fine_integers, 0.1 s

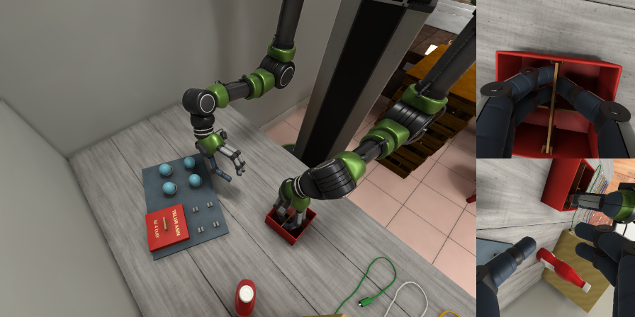R 502 -151 134, 13 84 -53, -35 53 77, 40, tips 0 -29 145, 12 28 147, -12 28 147. L 511 50 52, 28 9 -96, -14 -98 -14, 0, tips 0 7 145, 12 -7 146, -12 -7 146. Base. Camera 795 69 702, -49 -34 -80, -57 82 0
50170,-15094,13371,-3671,24937,13451,3985,0,-2916,14549,1152,2767,14675,-1152,2789,14655,51065,5002,5226,-29882,2382,-4091,0,0,689,14521,1152,-700,14615,-1151,-683,14594,0,0,0

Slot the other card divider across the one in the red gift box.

50170,-15091,13369,-3664,24946,13457,3998,0,-2952,14542,1152,2778,14669,-1151,2800,14649,51036,5018,4500,-29885,2377,-4097,0,0,-1340,13489,1151,1275,13531,-1151,1094,13718,20,-8,-1
